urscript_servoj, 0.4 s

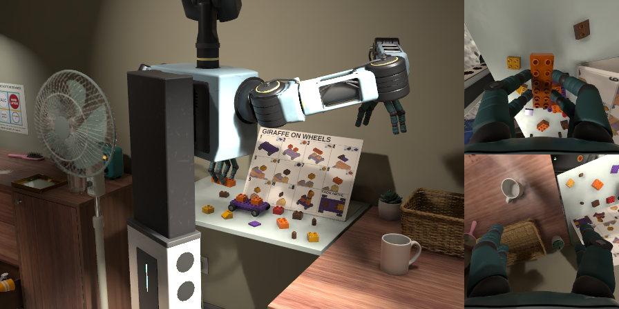R joints 112 52 -99 94 -76 98 132, 491 -255 388, 0 0 -100, 0 100 0, 112, tips 19 -66 131, 19 66 131, -19 66 131, -19 -66 131. L joints 87 77 -119 123 -110 65 58, 350 309 114, 0 1 -100, 99 13 0, 25, tips 19 20 130, 19 -20 131, -19 -20 131, -19 21 131. Torso joints 765. Base. Camera -842 -1188 721, 61 75 -26, 77 -64 0
servoj([1.9617, 0.9119, -1.7293, 1.6441, -1.3227, 1.7059, 2.3011]) # right
rq_move(0) # right
set_thumb([0.019, -0.066, 0.131]) # right
set_index([0.019, 0.066, 0.131]) # right
set_middle([-0.019, 0.066, 0.131]) # right
set_ring([-0.019, -0.066, 0.131]) # right
servoj([1.5177, 1.3467, -2.0689, 2.1474, -1.9139, 1.1298, 1.0131]) # left
rq_move(199) # left
set_thumb([0.019, 0.020, 0.130]) # left
set_index([0.019, -0.020, 0.131]) # left
set_middle([-0.019, -0.020, 0.131]) # left
set_ring([-0.019, 0.021, 0.131]) # left
set_torso([0.765])
set_base([0.000, 0.000, 0.0000])

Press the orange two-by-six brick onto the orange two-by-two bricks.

servoj([1.9635, 0.9155, -1.7284, 1.6507, -1.3219, 1.7063, 2.3043]) # right
servoj([1.4904, 0.9948, -2.0184, 1.9811, -1.8369, 1.1261, 1.3631]) # left
rq_move(232) # left
set_thumb([0.019, -0.005, 0.118]) # left
set_index([0.019, 0.019, 0.107]) # left
set_middle([-0.019, 0.018, 0.107]) # left
set_ring([-0.019, -0.018, 0.108]) # left
set_base([0.000, 0.000, -0.0001])
